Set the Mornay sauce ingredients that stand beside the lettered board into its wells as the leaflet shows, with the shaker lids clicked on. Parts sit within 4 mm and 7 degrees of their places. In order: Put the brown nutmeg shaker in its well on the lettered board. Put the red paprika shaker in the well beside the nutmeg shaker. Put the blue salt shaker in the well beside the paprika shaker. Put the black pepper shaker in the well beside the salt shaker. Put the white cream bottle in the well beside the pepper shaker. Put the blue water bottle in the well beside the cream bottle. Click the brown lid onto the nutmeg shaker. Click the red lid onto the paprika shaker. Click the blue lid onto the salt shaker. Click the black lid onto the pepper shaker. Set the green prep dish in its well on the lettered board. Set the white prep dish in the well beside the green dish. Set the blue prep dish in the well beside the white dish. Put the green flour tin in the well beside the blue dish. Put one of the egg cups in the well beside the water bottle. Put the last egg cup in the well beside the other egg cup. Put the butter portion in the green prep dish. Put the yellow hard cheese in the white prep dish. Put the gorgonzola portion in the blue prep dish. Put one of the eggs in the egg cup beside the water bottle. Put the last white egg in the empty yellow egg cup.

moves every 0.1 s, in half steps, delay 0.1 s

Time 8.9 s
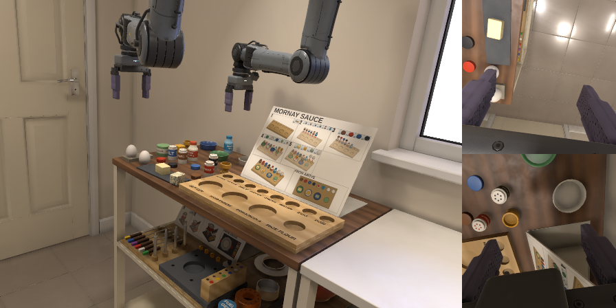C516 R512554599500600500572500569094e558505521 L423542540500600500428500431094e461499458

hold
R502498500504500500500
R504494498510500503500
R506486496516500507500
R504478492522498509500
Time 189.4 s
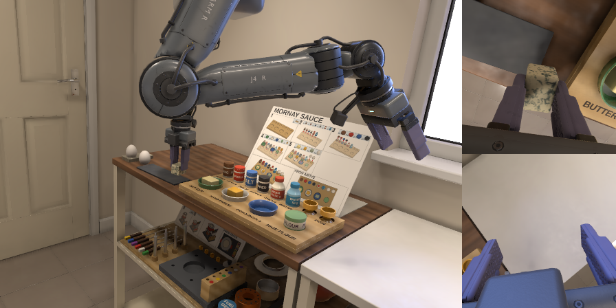C516 R594541429561579509525491404094e475516403 L466595538500600500585500448032e476486608

L577474516500486500500
L585474516500472502500
L587472512500468502500
L590472507500466500500e527484511
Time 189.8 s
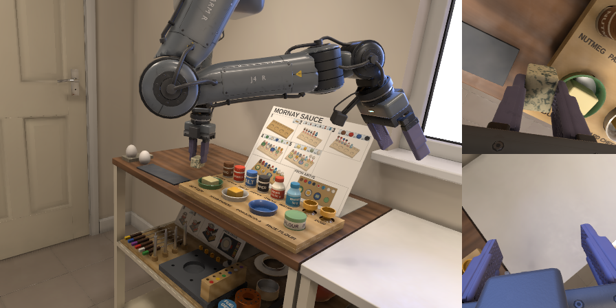C516 R594541429561579509525491404094e475516403 L485589541500600500593500463032e479479612

L590470501500464500500
L588468495500464502500
L583468484500466502500
L582468472500466502500
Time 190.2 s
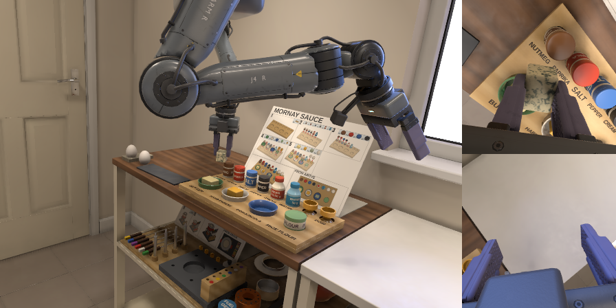C516 R594541429561579509525491404094e475516403 L504582540500600500599500489032e487481611

L576468458500464500500
L569472447502464500500e583564446
L558478433500464502500e604560431
L550484420500466502500e620546422
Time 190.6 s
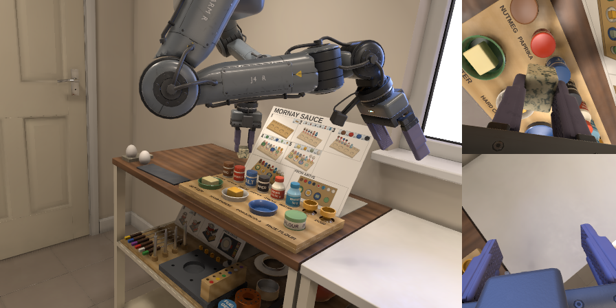C516 R594541429561579509525491404094e475516403 L520576529501600499599500517032e504493601

L538492414500466502500e627530414
L531500409500464502500e627512408
L525508409500464502500e617500404
L521516409500466500500e599496403
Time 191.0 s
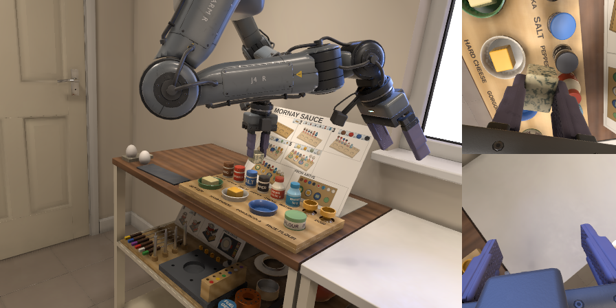C516 R594541429561579509525491404094e475516403 L528575509500600500591500542032e531496581

L515526411500466500500e581494404
L512536417500464500500e565490405
L512550423500468500500e549494412
L511558434498474500500e520510431
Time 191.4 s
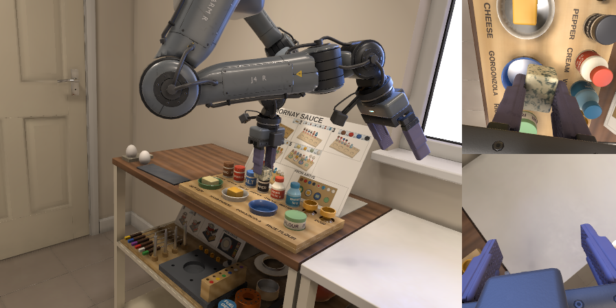C516 R594541429561579509525491404094e475516403 L531584491500600501577499564032e546495560

L506554456498484500500e496520460
L501544480
L500530494
L500518498e486514503
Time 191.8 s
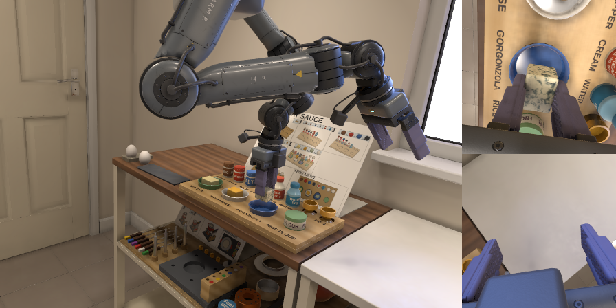C516 R594541429561579509525491404094e475516403 L532594484500600500572500569032e545499553

Le488510505
hold
hold
hold
L500508502
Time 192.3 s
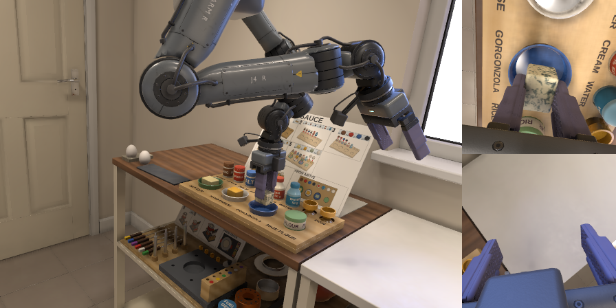C516 R594541429561579509525491404094e475516403 L532595484500600500572500569032e543500554

L500516504
L500530502
L502542500
L500534500
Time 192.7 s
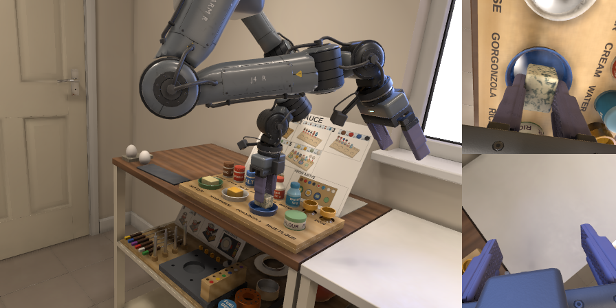C516 R594541429561579509525491404094e475516403 L532600485500600500572500569032e541502553

L498516500
hold
L500502500
hold
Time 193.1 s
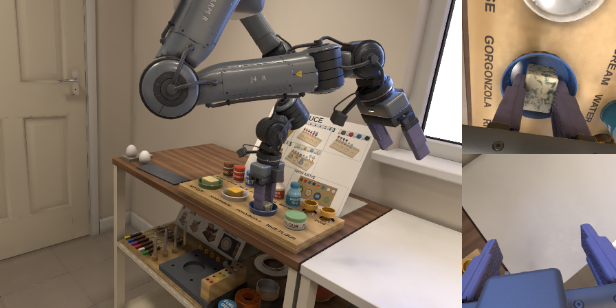C516 R594541429561579509525491404094e475516403 L532603485500600500572500569032e541502553

hold
L500500500
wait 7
L500500500500500500510
L500500500500500500509
hold
hold
hold
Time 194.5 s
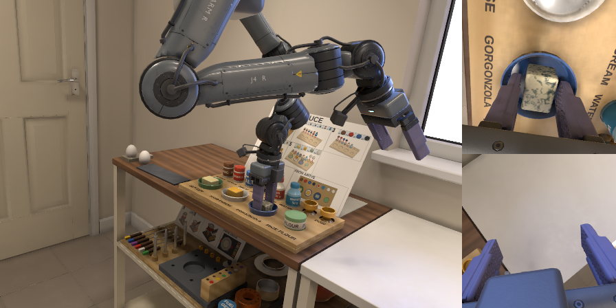C516 R594541429561579509525491404094e475516403 L532603485500600500572500569042e541502553

hold
L500496500
L500484500
L500470500
L500456502
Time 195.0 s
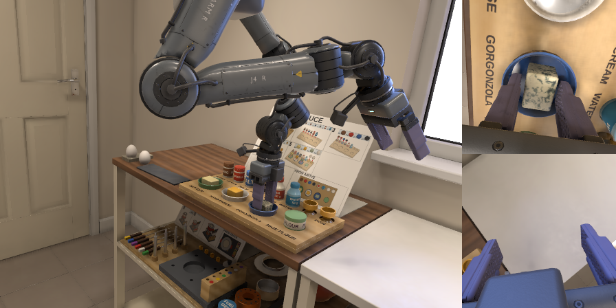C516 R594541429561579509525491404094e475516403 L532601485500600500572500569041e541502554

L500448504500500500523
L499458512
L495470526
L479476555e497482550
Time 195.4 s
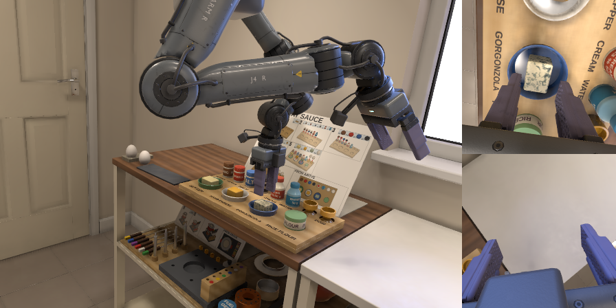C516 R594541429561579509525491404094e475516403 L532591487500600500572500569041e542499559

L464480578e488478573
L451484588500502502500
L443490587
L438494583500502500500
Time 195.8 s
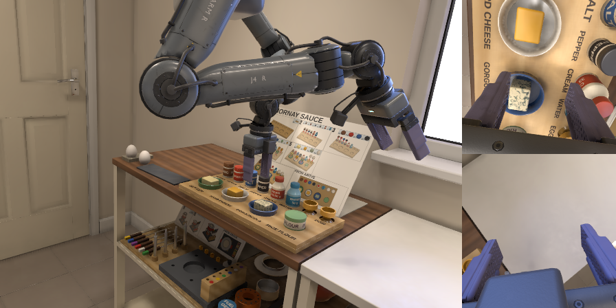C516 R594541429561579509525492404094e475516403 L523587503500600499573501569064e537495577

L434494583e452472582
L432496581500502500500e448464581
L432498581500502500500e434460585
L428498578500502500500e403458591
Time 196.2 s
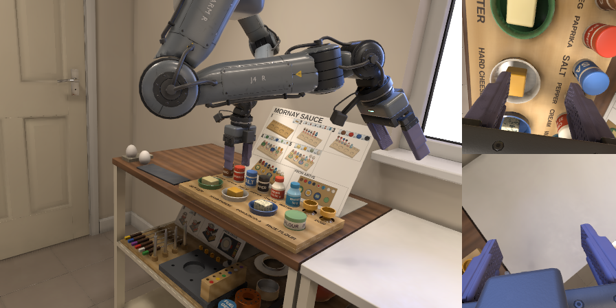C516 R594541429561579509525492404094e475516403 L508586522500600500574500568064e524487596

L426498576e379454590
L424500576500502500500e370446579
L424500574e371444561
L424502572e378444544
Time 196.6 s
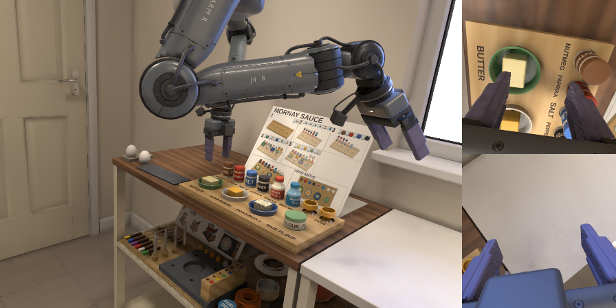C516 R594541429561579509525492404094e475516403 L492585539499600500574500567064e497476613

L424502572498502498500e388446528
L424502570e401444519
L422502570500502498500e419450510
L418504570e440454507
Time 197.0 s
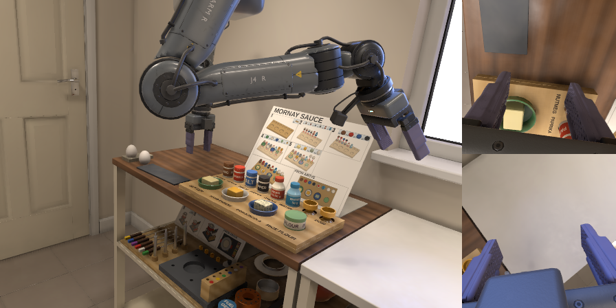C516 R594541429561579509525492404094e475516403 L475585555500600500575500566064e476464618

L418504568500502500500e458460504
L419502564500502500500e468466502
L417504562500502500500
L413506562500502500500
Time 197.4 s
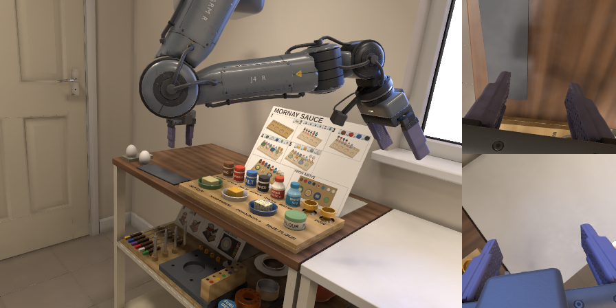C516 R594541429561579509525492404094e475516403 L456586570500600500576500565064e468457618

L415506560
L413506558500502500500
L411506556
L409508551
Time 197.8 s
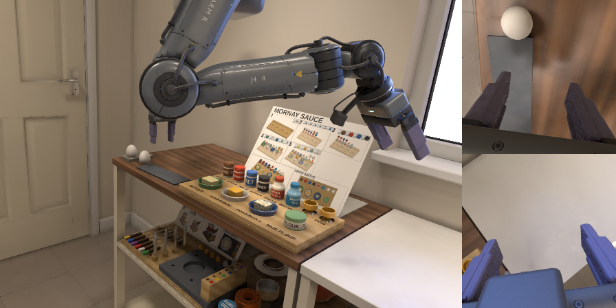C516 R594541429561579509525491404094e475516403 L437587583500600500577500564064e465457618

L407510547500502500500e477528487
L406514541
L408516531
L441516517
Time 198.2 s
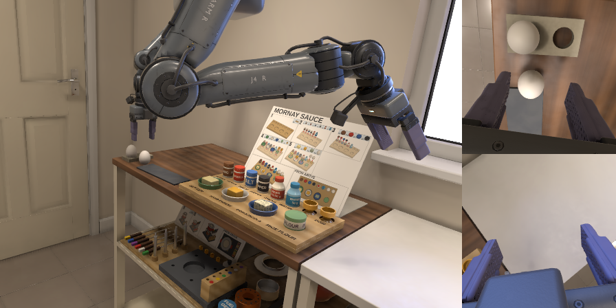C516 R594541429561579509525492404094e475516403 L416590593500600499578500563064e460466614

L468512504
L488510501
L496508500
hold
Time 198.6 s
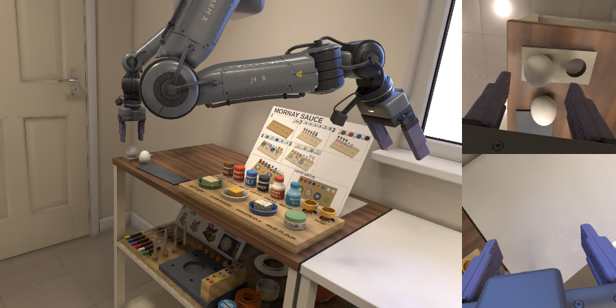C516 R594541429561579509525491404094e475516403 L410593595500600500578500563064e458470612

hold
L500504500
L500522500
L500542500
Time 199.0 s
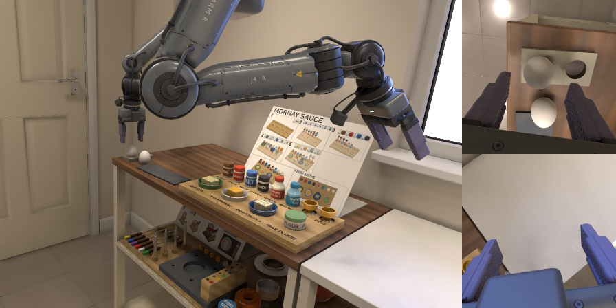C516 R594541429561579509525491404094e475516403 L409594595500600500578500563064e458471611

L500554498
L500554500500500500473
L500536500
L500516500
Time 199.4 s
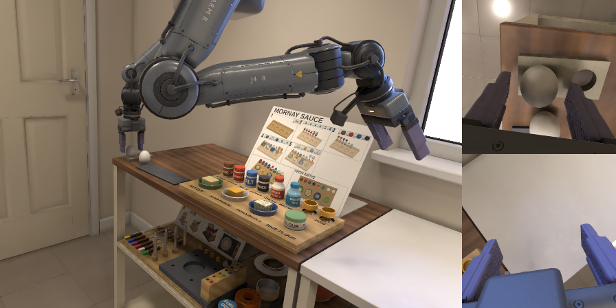C516 R594541429561579509525491404094e475516403 L409605595500600499578500563064e456479606

hold
L500502500
hold
hold
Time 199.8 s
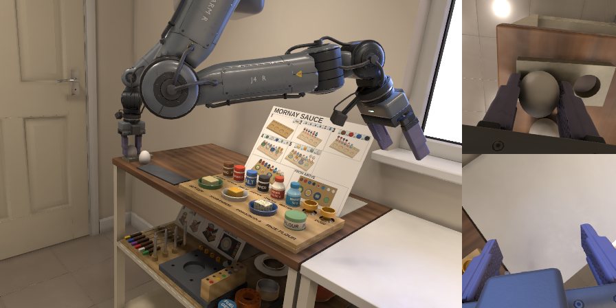C516 R594541429561579509525491404094e475516403 L409606595500600500578500563043e456480606

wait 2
L502484500
L502468500
L508456502
L518448501
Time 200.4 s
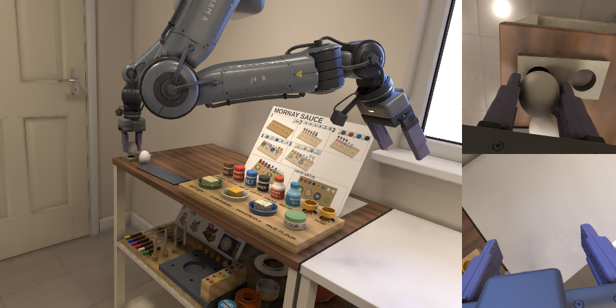C516 R594541429561579509525491404094e475516403 L410600595500600500578500563043e458474609

L540442494
L563440487
L581448478
L590458471
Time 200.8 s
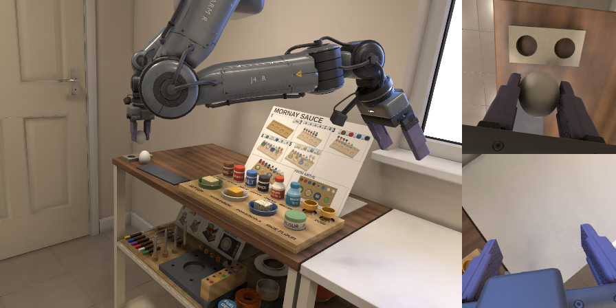C516 R594541429561579509525491404094e475516403 L423587592500600500578500563043e462459616

L594468463
L594474461
L594476457
L594480455
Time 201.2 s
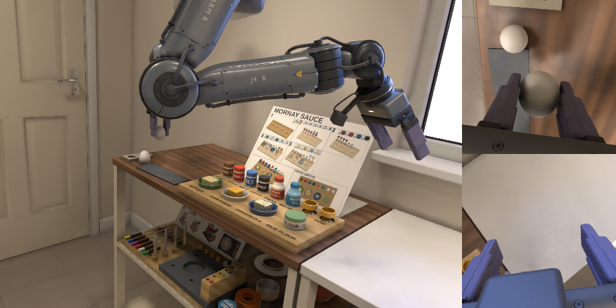C516 R594541429561579509525491404094e475516403 L444581583500600500578500563043e465448619

L595482453500500500500
L593484451
L591486451
L591488449
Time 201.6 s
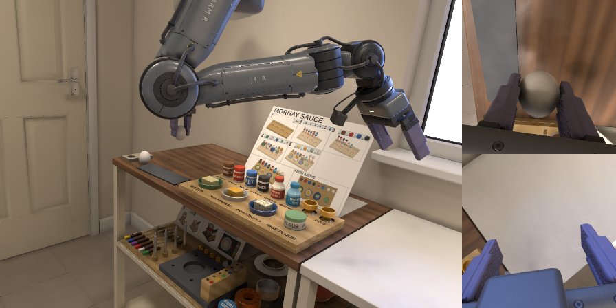C516 R594541429561579509525491404094e475516403 L465577572500600500578500563043e467446620

L591490447
L591492445
L591492445
L591492443
